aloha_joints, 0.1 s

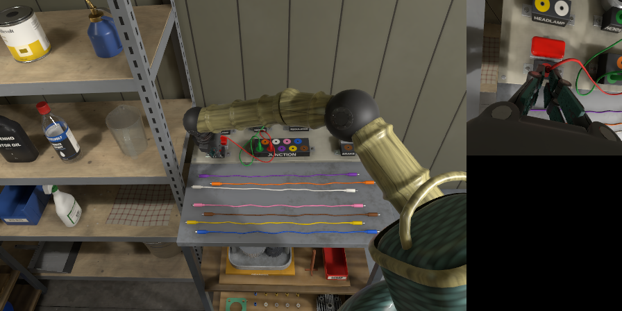R joints 121 -18 43 63 -57 -62 87, 864 266 886, 34 -17 -93, -39 -92 3, 11. Torso joints 508. Base. Camera -71 274 1845, 68 -5 -73, -17 -98 -9
[2.107, -0.309, 0.755, 1.107, -0.994, -1.086, 1.519, 0.10, 0.508, 0.000, 0.000, 0.000]

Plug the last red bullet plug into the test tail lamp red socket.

[2.110, -0.307, 0.756, 1.112, -0.993, -1.086, 1.520, 0.19, 0.509, 0.000, 0.000, 0.000]
